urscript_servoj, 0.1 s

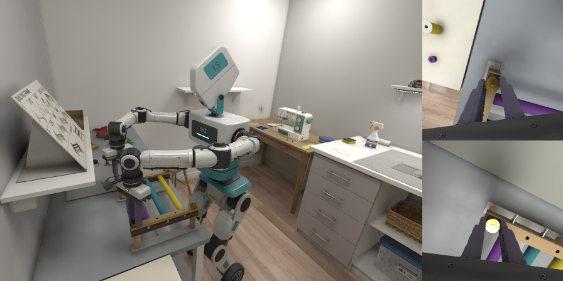R joints 96 29 -92 79 -85 92 135, 538 -160 132, 0 0 -100, -100 -8 0, 25. L joints 97 18 -97 51 -81 91 -135, 612 173 132, 0 0 -100, 22 -97 0, 27. Torso joints 322. Base. Camera 865 800 709, -65 -67 -35, -73 68 7
servoj([1.6815, 0.5111, -1.6036, 1.3771, -1.4816, 1.6071, 2.3607]) # right
rq_move(205) # right
servoj([1.7017, 0.3130, -1.6957, 0.8861, -1.4198, 1.5851, -2.3484]) # left
rq_move(201) # left
set_torso([0.322])
set_base([0.000, 0.000, 0.0000])

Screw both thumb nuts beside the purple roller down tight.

servoj([1.6866, 0.5093, -1.6112, 1.3810, -1.4775, 1.6035, 2.8194]) # right
rq_move(224) # right
servoj([1.6935, 0.3096, -1.6810, 0.8829, -1.4419, 1.5917, -2.7919]) # left
rq_move(219) # left
set_base([0.000, 0.000, -0.0001])
